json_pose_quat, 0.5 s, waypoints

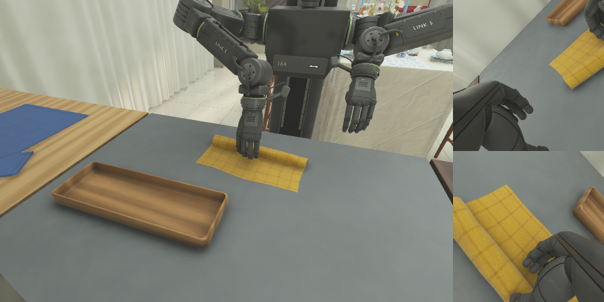R 532 -65 28, -33 2 -94, 94 7 -33, 35, tips 12 16 104, 18 64 105, 4 63 105, -11 64 102, -24 66 92. L 453 158 103, 0 0 -100, -100 5 0, 46, tips 12 -10 104, 18 -69 105, 3 -69 106, -11 -69 102, -23 -70 92. Base. Camera 1111 38 403, -79 -26 -55, -31 95 0
{"right": {"position": [0.532, -0.065, 0.028], "rotation": [0.127, -0.675, -0.719, 0.108], "gripper": 0.035, "thumb": [0.012, 0.016, 0.104], "index": [0.018, 0.064, 0.105], "middle": [0.004, 0.063, 0.105], "ring": [-0.011, 0.064, 0.102], "little": [-0.024, 0.066, 0.092]}, "left": {"position": [0.453, 0.158, 0.103], "rotation": [0.000, 0.688, -0.726, 0.000], "gripper": 0.046, "thumb": [0.012, -0.010, 0.104], "index": [0.018, -0.069, 0.105], "middle": [0.003, -0.069, 0.106], "ring": [-0.011, -0.069, 0.102], "little": [-0.023, -0.070, 0.092]}, "base": [0.000, 0.000, 0.000]}

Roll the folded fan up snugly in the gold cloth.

{"right": {"position": [0.519, -0.065, 0.042], "rotation": [0.015, -0.682, -0.731, 0.014], "gripper": 0.046, "thumb": [0.012, 0.010, 0.104], "index": [0.018, 0.069, 0.105], "middle": [0.004, 0.068, 0.105], "ring": [-0.011, 0.069, 0.102], "little": [-0.024, 0.070, 0.092]}, "left": {"rotation": [0.000, 0.688, -0.726, -0.002], "thumb": [0.013, -0.010, 0.104]}}
